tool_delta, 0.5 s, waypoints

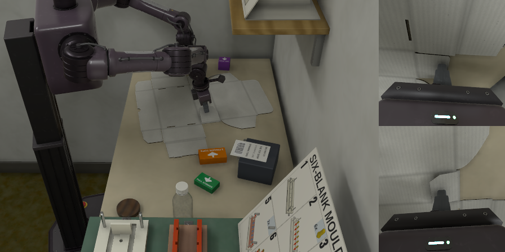R 52 1136 1489, 16 98 7, 18 4 -98, 0. L 0 1157 1792, 17 98 3, -18 0 98, 0. Base. Camera 1174, -1 64 77, 100 2 0

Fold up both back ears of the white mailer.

R497495524496499499500 L502533498496500501500 B500500500
